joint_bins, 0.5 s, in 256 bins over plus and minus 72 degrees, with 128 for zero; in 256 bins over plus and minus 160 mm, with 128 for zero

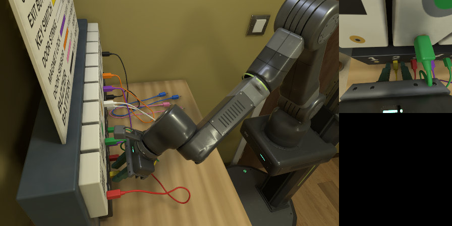R joints -20 44 78 -39 32 50, 740 115 89, 59 -14 -79, -7 -99 12, 28. Torso joints 475. Camera 746 486 643, -26 -69 -68, -96 29 7

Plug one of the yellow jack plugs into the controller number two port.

125 119 140 123 127 136 64 128
